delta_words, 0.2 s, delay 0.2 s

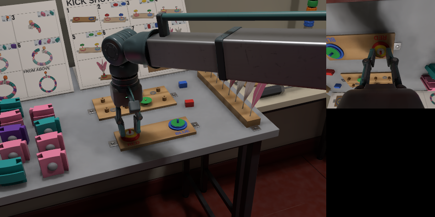R -103 550 784, 0 100 0, -94 0 -33, 28. Base. Camera 585, -1 53 85, 100 3 0

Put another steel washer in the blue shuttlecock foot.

R right 8 up 17 away 33 open 4 B500500500
